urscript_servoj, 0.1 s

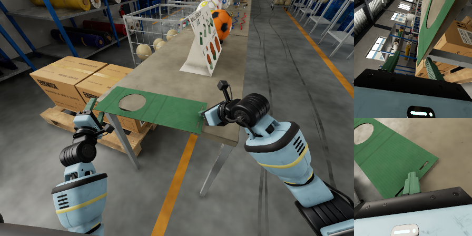R joints 74 19 -37 106 -141 75 7, 613 -52 818, 56 49 -67, 66 -75 0, 0. L joints 37 -7 20 117 15 -28 69, 595 378 822, 97 22 1, 1 0 -100, 68. Torso joints 305. Base. Camera 224 8 1204, 67 7 -74, 11 -99 0
servoj([1.2890, 0.3383, -0.6499, 1.8441, -2.4673, 1.3140, 0.1184]) # right
rq_move(255) # right
servoj([0.6436, -0.1302, 0.3494, 2.0335, 0.2538, -0.4940, 1.2077]) # left
rq_move(98) # left
set_torso([0.305])
set_base([0.000, 0.000, 0.0000])

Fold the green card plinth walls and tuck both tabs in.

servoj([0.6744, -0.1231, 0.3511, 1.9967, 0.2509, -0.4887, 1.2058]) # left
rq_move(190) # left
